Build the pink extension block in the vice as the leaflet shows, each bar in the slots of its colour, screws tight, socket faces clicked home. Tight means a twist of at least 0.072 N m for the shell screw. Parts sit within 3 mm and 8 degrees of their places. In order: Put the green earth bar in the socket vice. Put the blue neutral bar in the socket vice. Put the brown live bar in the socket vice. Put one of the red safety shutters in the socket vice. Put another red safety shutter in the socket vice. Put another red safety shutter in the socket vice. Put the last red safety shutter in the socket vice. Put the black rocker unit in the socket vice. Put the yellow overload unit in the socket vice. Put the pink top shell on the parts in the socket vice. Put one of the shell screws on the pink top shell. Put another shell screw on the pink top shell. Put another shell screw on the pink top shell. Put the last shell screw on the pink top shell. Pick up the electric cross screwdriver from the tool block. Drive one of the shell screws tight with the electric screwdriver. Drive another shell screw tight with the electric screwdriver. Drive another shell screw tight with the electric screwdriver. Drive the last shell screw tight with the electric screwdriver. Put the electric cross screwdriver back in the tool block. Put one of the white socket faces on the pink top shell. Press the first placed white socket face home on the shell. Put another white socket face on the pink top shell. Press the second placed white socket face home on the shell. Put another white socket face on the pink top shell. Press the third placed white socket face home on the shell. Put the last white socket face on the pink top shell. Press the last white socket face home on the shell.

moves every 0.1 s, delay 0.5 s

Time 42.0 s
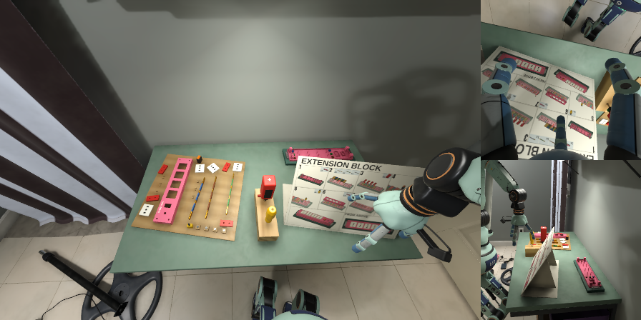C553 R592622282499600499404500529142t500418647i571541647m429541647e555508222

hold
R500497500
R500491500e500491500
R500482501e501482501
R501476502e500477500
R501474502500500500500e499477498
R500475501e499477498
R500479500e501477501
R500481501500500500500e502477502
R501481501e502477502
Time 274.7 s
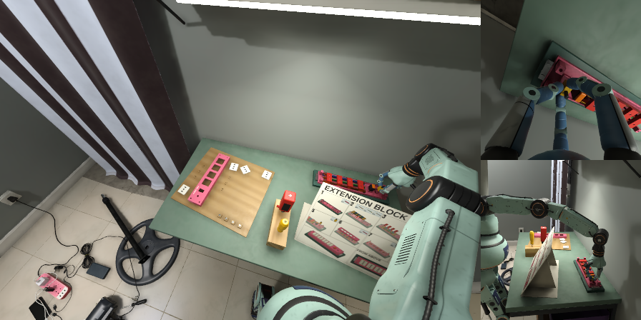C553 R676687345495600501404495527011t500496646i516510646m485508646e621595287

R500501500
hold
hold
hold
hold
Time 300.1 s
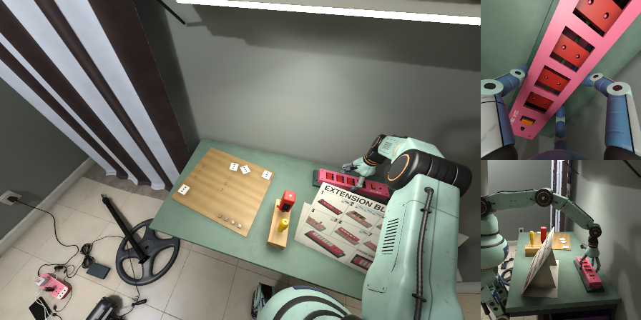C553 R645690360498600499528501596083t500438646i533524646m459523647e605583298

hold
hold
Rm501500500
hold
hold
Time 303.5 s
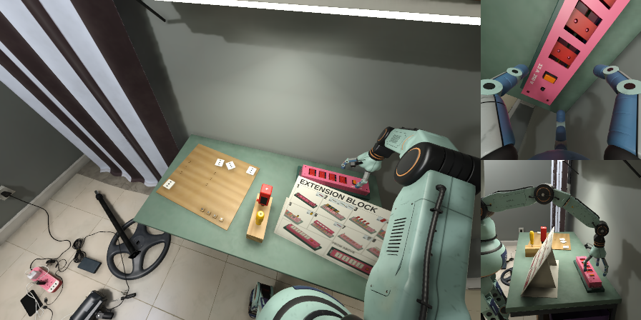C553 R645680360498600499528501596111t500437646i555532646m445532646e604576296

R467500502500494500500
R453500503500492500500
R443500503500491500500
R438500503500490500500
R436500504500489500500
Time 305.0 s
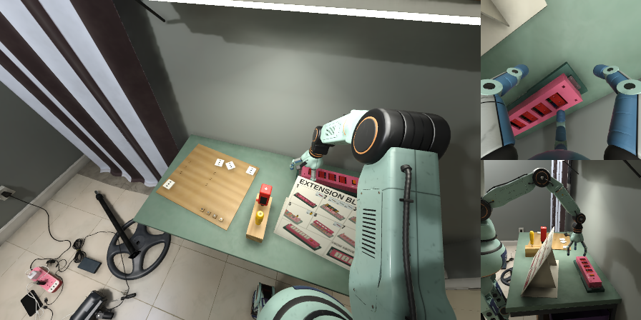C553 R580680363500600500490500600111t500437646i555532646m445532646e572557301

R437501489500488501500t500506500i494496500m506497500
R439501484500488501500t500512500i489493500m511494500
R442501478500488501500i489493500m511494500
R445502471500488500500t500508500i489493500m511494500
R447502465500488500500i489494497m511494497
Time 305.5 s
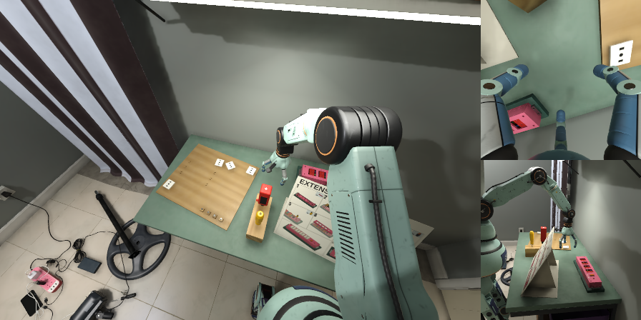C553 R545680363500600500469500595111t500437646i555532646m445532646e553556302

R453502458500489501500t500504500i489494493m511494493
R458503452500489501500t500505500i489494489m511493489
R462503449500489500500t500512494i489494489m511493489
R464503447499489500500t500512492i490494493m510494493
R467503450499490500500t500511490i491494497m509495497
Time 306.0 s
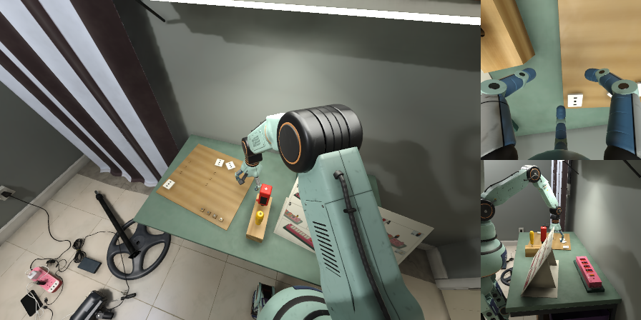C553 R513681351500600500448500586083t500449646i542524646m458525646e534553298

R470505455500491501500t500512491i492495499m509495499
R478512467500493501500i489494499m511494499
R486518478499496500500t500508497i495497500m505497500
R493517490499498500500t500505499i495497500m505497500
R497512497t500505500i497498500
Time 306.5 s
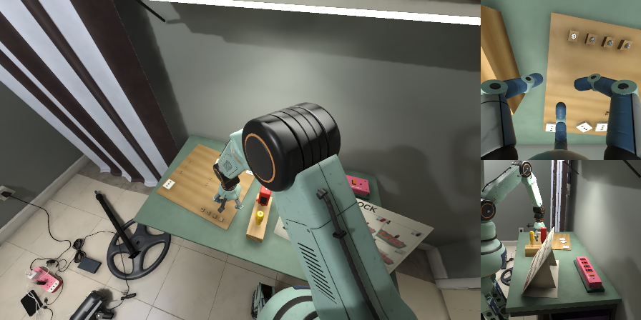C553 R491683324500600500432500573048t500462640i525515633m475515633e520547288

R500506500t500504500
Rt500507500
hold
R500500500t500505500
Rt500501499i499499499m502499499
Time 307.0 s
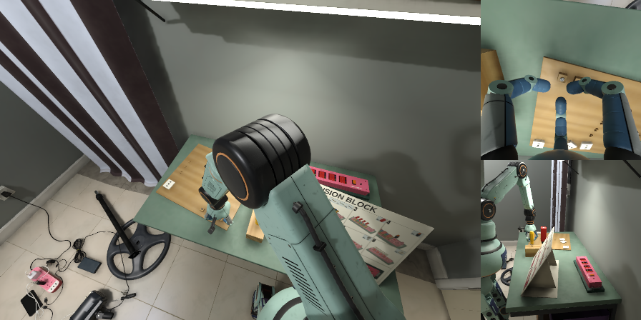C553 R482690311500600500425500566024t500475633i515509633m485509633e510548283

Rt500502498i496498497m505497497
Rt500502500i500501500m500500499
Ri501501501m499501501
hold
Rm499501501
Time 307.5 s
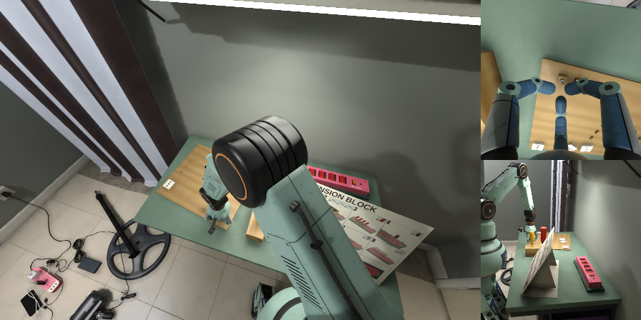C553 R482691311500600500425500567016t500482633i513508633m486508633e510550284

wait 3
R499506501
R499513502
R499515501
R499513501
R499511501
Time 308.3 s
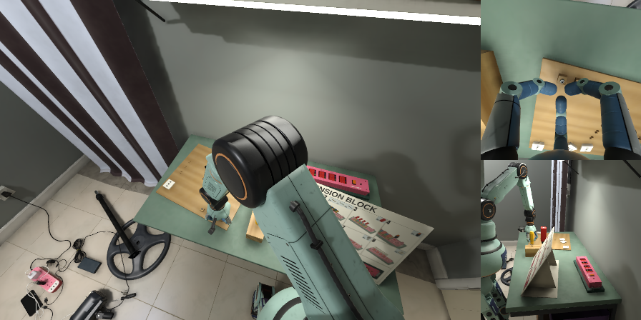C553 R482691311500600500425500567014t500484633i513508633m487508633e510550284

R500509500
R500505500
hold
hold
Rt500505500i496497500m504497500
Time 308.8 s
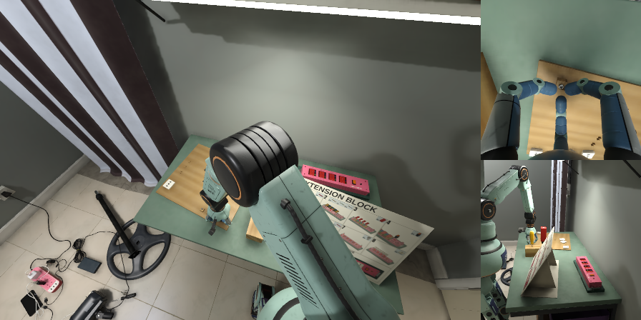C553 R482696312500600500425500567014t500484633i513508633m487508633e508554286

hold
Rt500505500i496497500m504497500
Rt500505500i495497500m505497500
Rt500499500i500500499m505497500
Rt500499500m502499500
R500501500t500504497i494497496m505497496
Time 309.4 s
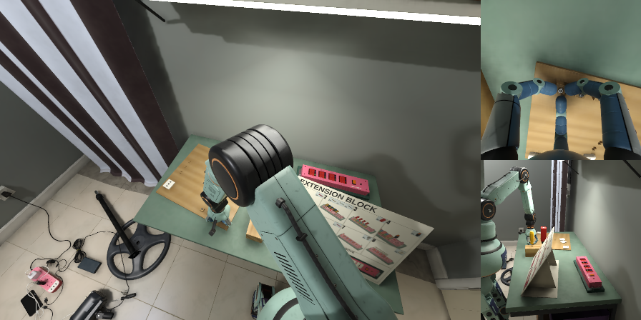C553 R482699312500600500425500567013t500485633i513507633m488508633e507556287

Ri494497497m503498496
hold
Ri494496496
Ri494495496m504498497
Rt500505497i493495495m505497496
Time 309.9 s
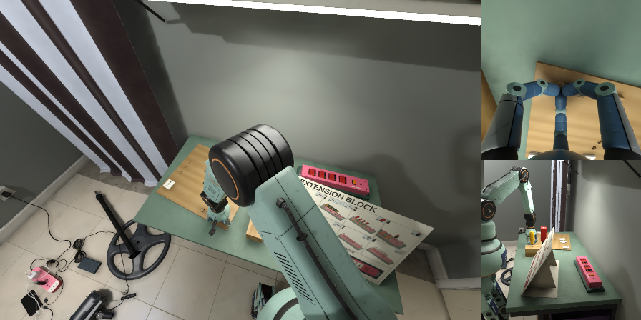C553 R482698312500600500425500567004t500489633i510505633m493504634e507556287

Ri493494495
R500500500t500506496i492494494m506497495
R500493500i492493494m507496495
R501484501t500507495i491493493m508496494
R505473506500501500500t500506496i492493494m507497495
R512466514500503500500i493494494m506497495
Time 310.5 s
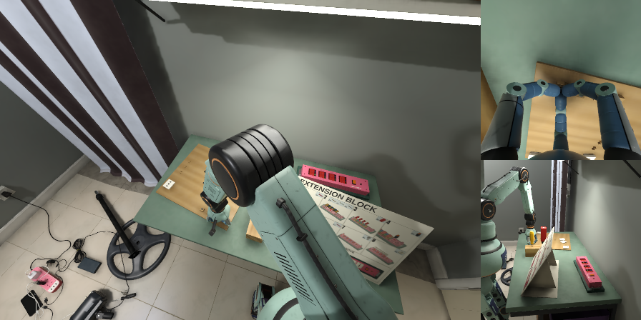C553 R482698312500600500425500566003t500490633i509506633m493504632e507556287

R524473528500507500500t500504498i496495497m503499498
R535485540500510500500i495495496
R540492547500511500500
R542494548500512500500t500504497m503498498
R544495546500512499500m503497497
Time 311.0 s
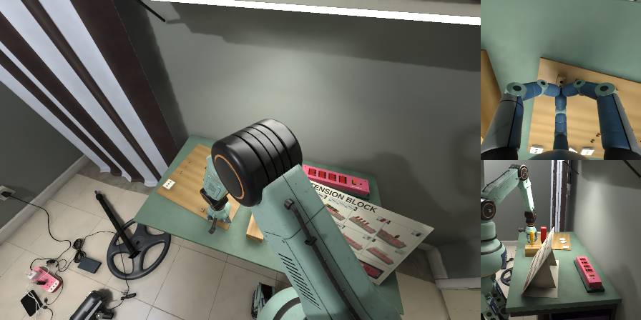C553 R483692313500600500426500567003t500490633i509506633m493504632e510551285

R546495544500512499500i494496495
R549496539500513499500
R553496533501513500500
R558496527501513500500
R560497521501514499500
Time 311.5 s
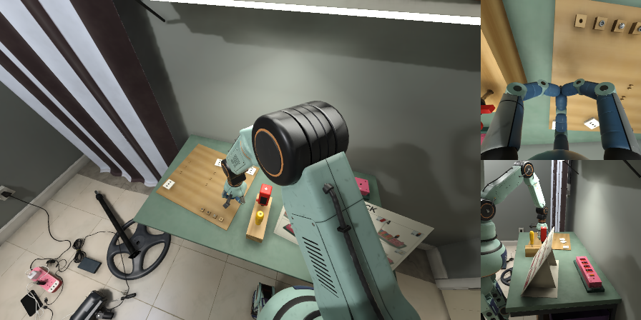C553 R501683333499600500439500579003t500490633i510504633m493505632e525548291

R561498514500514499500
R562498509500513499500
R564499504500512499500m502497498
R564499500500512500500
R564499496500513500500
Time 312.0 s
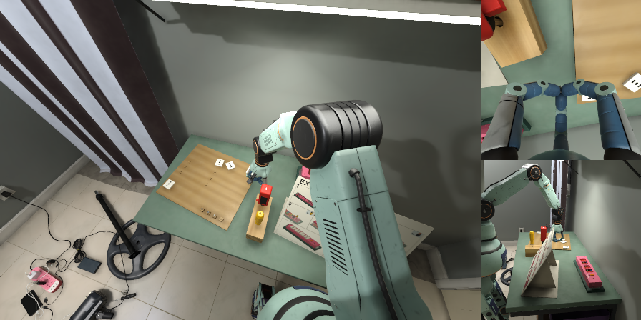C553 R528680353499600500459500591003t500490633i509504633m493504632e542551298

R563499493500512499500
R564500492500512499500
R563500491500512499500
R563500491500512499500
R563500491500512499500
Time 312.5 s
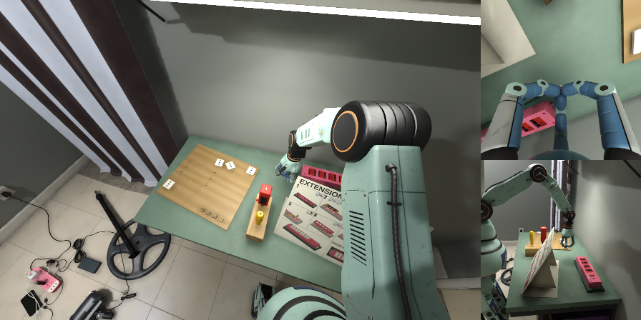C553 R562680358499600500483500599003t500490633i509504633m493504632e561552300

R562501491500511499500
R562500490500511500500
R564500491500512500500
R564500490500512499500
R561500491500512499500
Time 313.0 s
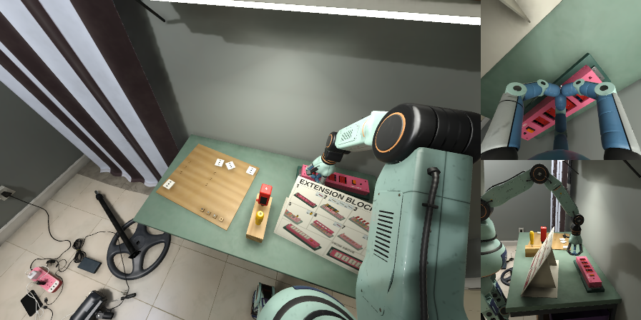C553 R597679353500600500506500600003t500490633i509504633m493504632e580553297

R557500492500511499500
R549500493500509499500
R541501494500507499500
R527505496500505499500
R516510498500503499500
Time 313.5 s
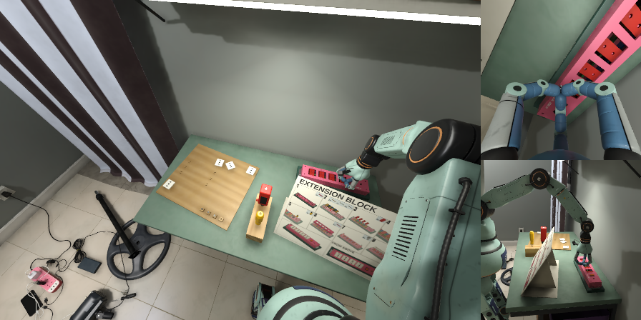C553 R631679348499600500527500596003t500490633i509504633m493504632e597559293

R507512499
R502510500501501500500
R500506500
hold
hold
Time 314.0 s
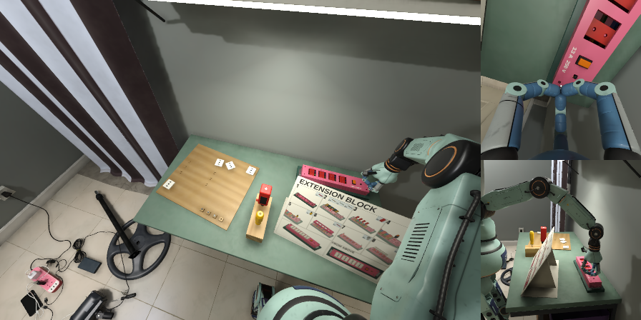C553 R655680345500600500542501591003t500490633i509504633m493504632e610569290

hold
hold
hold
hold
hold
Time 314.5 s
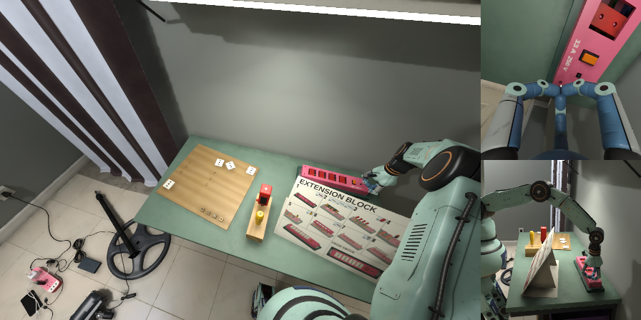C553 R657684345500600500544500590003t500490633i509504633m493504632e611572290

R498501499
R498503499
R499504500
R500503500
R500502500
R500502500
R500502500
R500502500t500505496i494497496m502498498
hold
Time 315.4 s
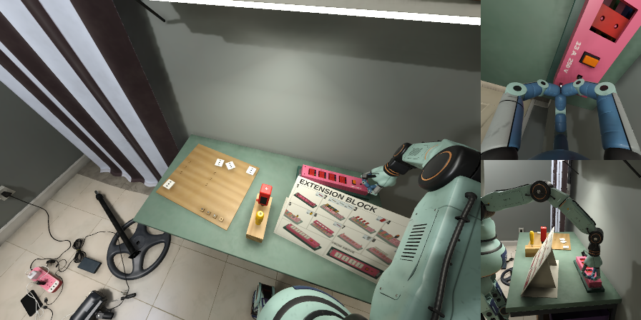C553 R657685345500600500544500590003t500490633i509504633m493504632e611572290

R500501500
R500502500
R500502500
R500502500
R500502500
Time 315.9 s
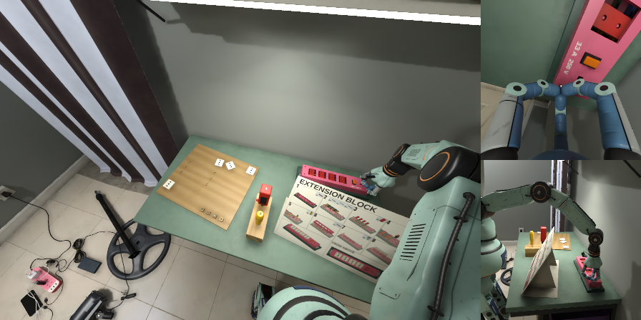C553 R657687344500600500544500590003t500490633i509504633m493504632e611573290

hold
hold
hold
Rt500502499i498498498m502499499
Rt500501500i499500500m501500500
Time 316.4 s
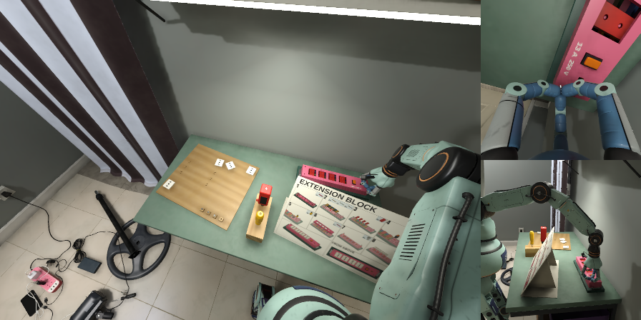C553 R657687344500600500544500590003t500491632i508505633m492504633e611573290

Rt500498500i502501500m498501500
Rt500495500i504502500m496502500
Ri505503500m495503500
Rt500496500
hold
hold
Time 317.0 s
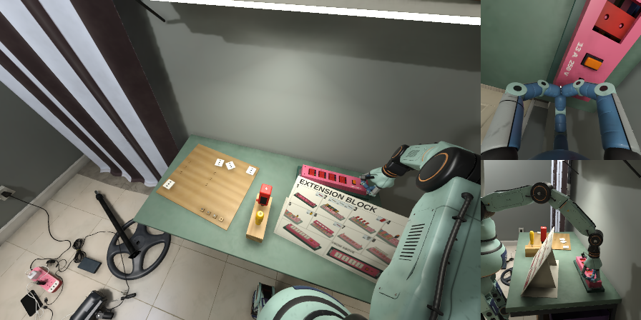C553 R657688344500600500544500590003t500491632i508505633m491504633e612574290

hold
Rt500499501
Rm500500499
hold
hold
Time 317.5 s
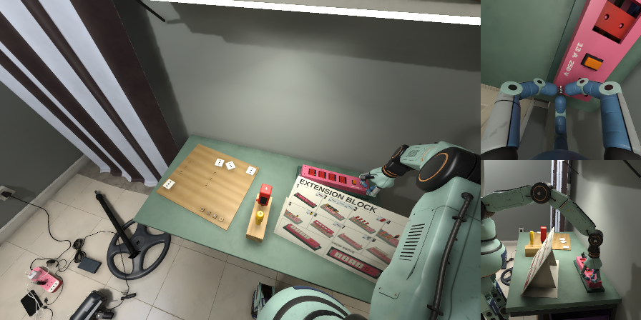C553 R657688344500600500544500590015t500485632i513508633m486507633e612574290

R500493500
R498486500
R488484502500498500500
R475488504499495500500
R460494507499492500500
R447498509500490500500
R439500510500489500500
R438500510500489500500
R437500511500489501500
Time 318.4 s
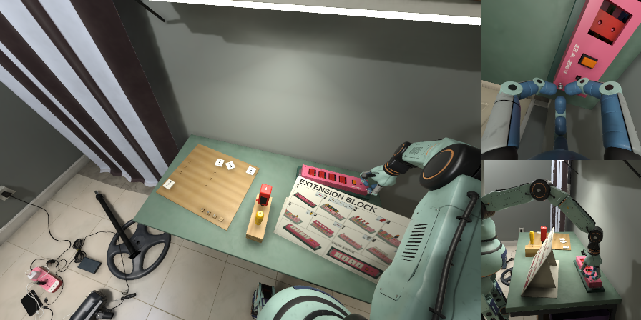C553 R654683345500600501543500590015t500484633i513508633m486507632e610569290

R439500511500489501500
R439500510500489501500
R437500510500488501500
R437500510500488500500
R439500510499489500500
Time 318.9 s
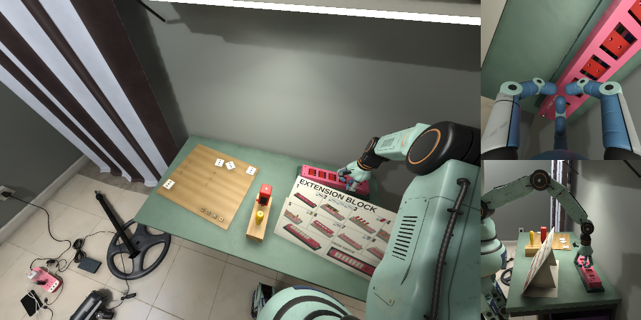C553 R627682349501600500526500597015t500484633i513508633m486507632e595559294

R438500511500489501500
R439500510500489501500
R437500508500488501500
R436500507500488501500
R438500504500489500500
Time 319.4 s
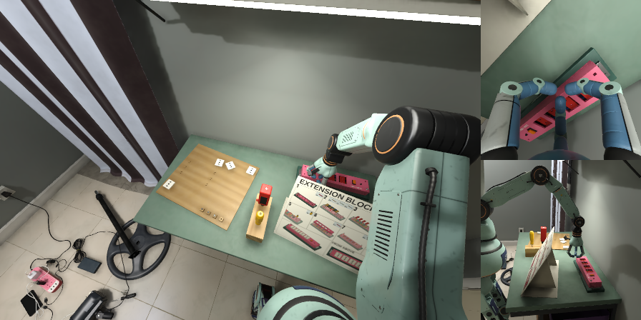C553 R593682355501600500504500600015t500484633i513508633m486507632e577554298

R437500501500488500500
R438501497500488501500
R439501493500488501500
R440501487500487501500
R440501481500487501500
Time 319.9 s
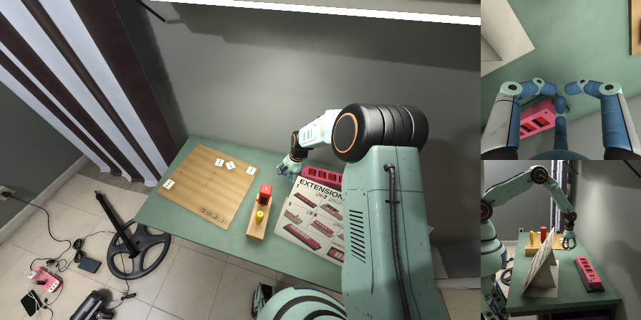C553 R559682360500600500483500598015t500484633i513508633m486507632e559554301

R442502475500487501500
R446502470500488500500
R450502464500488500500
R452502458499488501500
R456502456499489501500
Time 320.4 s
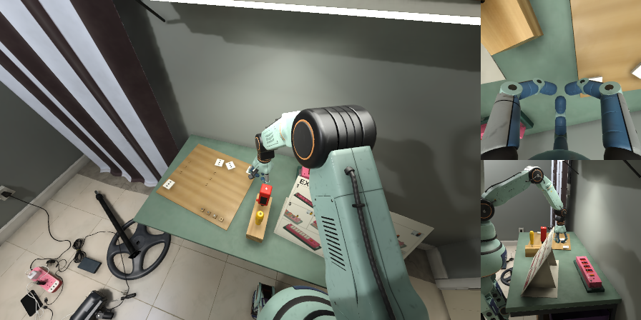C553 R525682357501600500460500592015t500484633i513508633m486507632e540555300

R457502455500489501500
R460502458500489501500
R464503462499490500500
R473509471499493500500
R481515481499495501500
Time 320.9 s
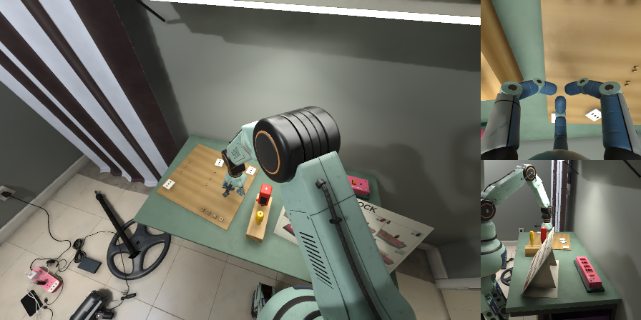C553 R496683339501600500440500580015t500484633i513508633m486507632e523551293

R491515491
R497511497
R500506500500500500500
hold
hold
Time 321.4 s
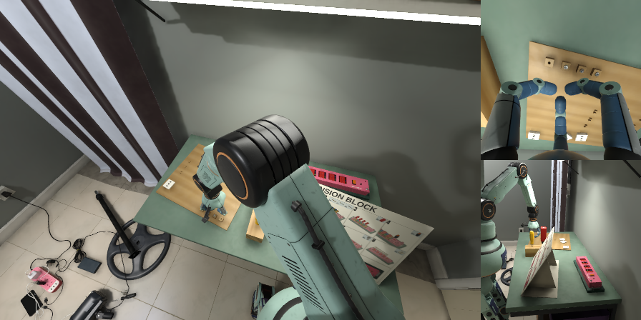C553 R476685318501600500427500568015t500484633i513508633m486507632e509550284

hold
R500500500
hold
hold
R500507500
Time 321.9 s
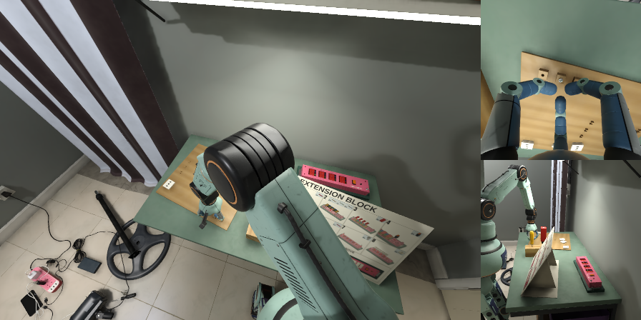C553 R474690316500600500425500566015t500484633i513508633m486507632e506553284

R500513500
R500515501
R500513501
R500512500
R500509500
hold
R500501500
R500500500t500505500i496497500m504498500
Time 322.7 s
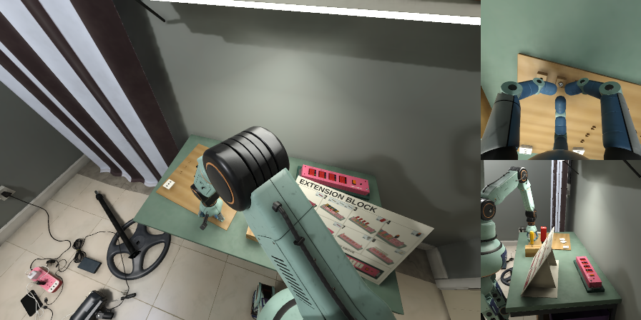C553 R474695316500600499425501566015t500484633i513508633m486507632e505556285

hold
Rt500505500i496497500m504498500
Rt500505500i495498500m504498500
Rt500500499i499500500m504498500
Rm504498500
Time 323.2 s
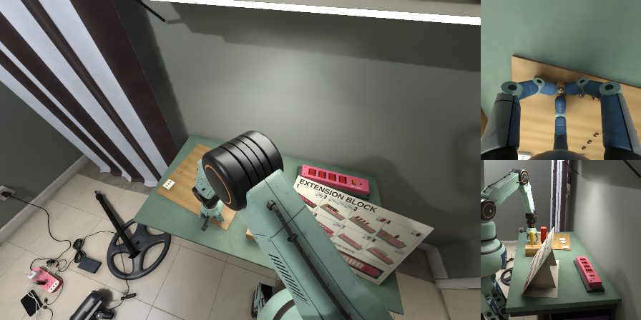C553 R474699316500600500425500566015t500484633i513508633m486507632e504559287

Rt500501499i498499499m501500500
Rt500505498i494496496m504498497
hold
Rm504498497
hold
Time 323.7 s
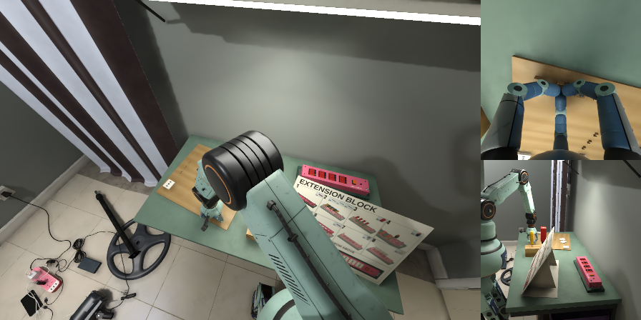C553 R474698316500600500425500566004t500490633i509506634m491505633e504559287

hold
R500494500t500505497m504498496
R501485501i493495495m505497496
R506473504500501500500t500506496i492495494m506497495
R513465510500503500500m506496495
R528472520500507500500m506497496
R541485530500509500500m505497496
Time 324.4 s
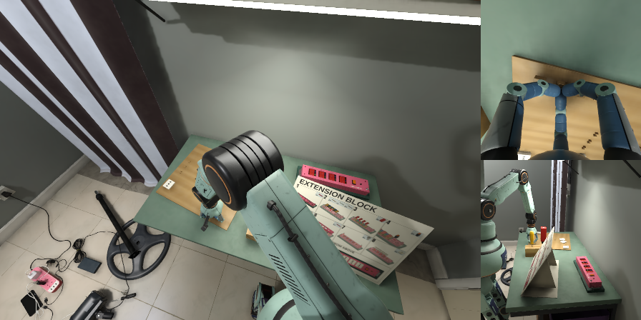C553 R474698316500600499425500566003t500490633i509506633m493504632e504559287

R548494536500510500500i493495495
R551496538500511499500t500505496m504498497
R551496537500512499500i494496495
R551496536500511500500
R551497536500511500500t500505497
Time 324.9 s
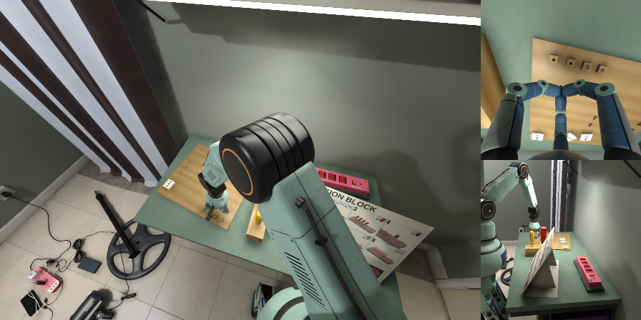C553 R483685322500600500430500571003t500490633i509506633m493504632e512549285

R551497537501511499500
R551497535501511499500i494496496
R554496533500512499500
R554497530500512499500
R556497527501512499500
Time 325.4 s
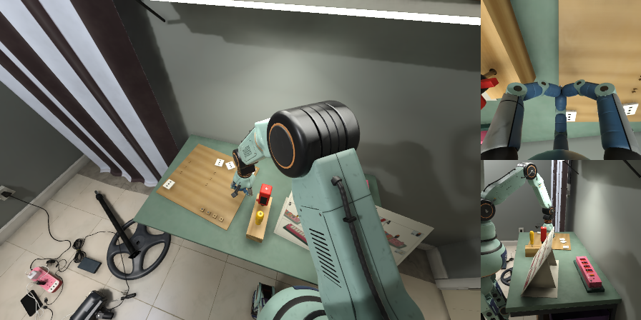C553 R510682342499600499446500584003t500491633i509506633m492504632e529549294

R557497523501512499500
R560497520500512500500
R560499516500512500500
R561498512501512499500
R561499507501512499500
